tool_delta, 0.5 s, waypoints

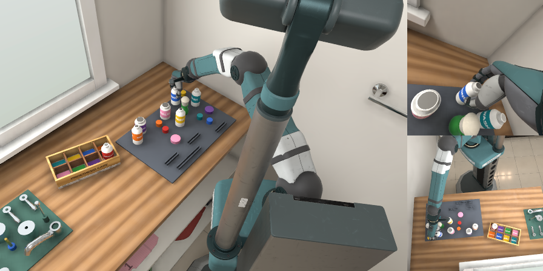R -23 928 1065, -9 100 -3, -34 0 94, 34, tips 15 22 124, 24 71 126, 7 72 125. Base. Camera 1013, 8 75 66, 99 -11 0

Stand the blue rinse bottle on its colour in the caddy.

R579464433501500487484t502510498i500493499m500495499 B500500500
